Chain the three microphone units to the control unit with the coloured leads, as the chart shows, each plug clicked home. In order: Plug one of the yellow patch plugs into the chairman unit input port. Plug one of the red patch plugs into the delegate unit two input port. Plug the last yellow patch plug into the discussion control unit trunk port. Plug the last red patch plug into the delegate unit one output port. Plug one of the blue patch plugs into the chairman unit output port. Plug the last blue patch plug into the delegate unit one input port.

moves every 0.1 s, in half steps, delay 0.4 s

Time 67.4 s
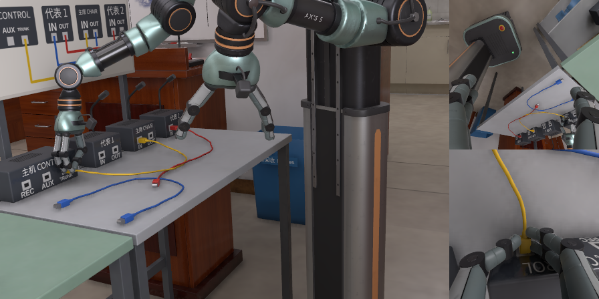C515 R395592576493599487459485410007t500488644i512511646m488514647e467498603 L497547463487593534402493481126t500575645i512426647m488426647e572506484

R521466493500490502500t500499500i500501500m500501500
R548458483502470502500
R573456475504448499500
R589466472506428499500
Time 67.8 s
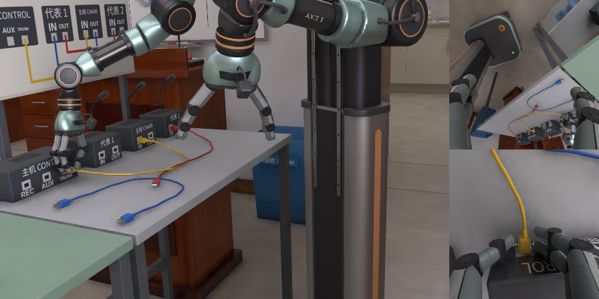C515 R395591576494599486459485410028t500476646i512522646m488522647e467498603 L497548463487593534402493481126t500575645i512426647m488426647e572506484

R595478471506414501500
R593488474507408503500
R588494478507408503500
R584498481507410503500
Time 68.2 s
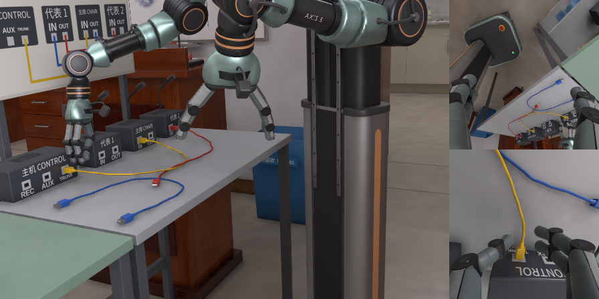C515 R408583572498599488492488401028t500476646i512522647m488522647e478499610 L497547463487593534402493481126t500575645i512426647m488426647e572506484

R584502481505410505500
R584504483503410506500
R582508483503412506500
R576514484503418506500
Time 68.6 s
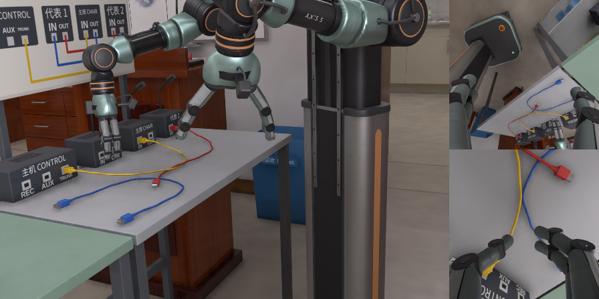C515 R427581567502600493556493417028t500477646i512522647m488522647e491501611 L497548463487593534402493481126t500575645i512426647m488426647e572506484

R569518485501426506500
R551520490499444504500
R536518495498462502500
R518512497500482502500
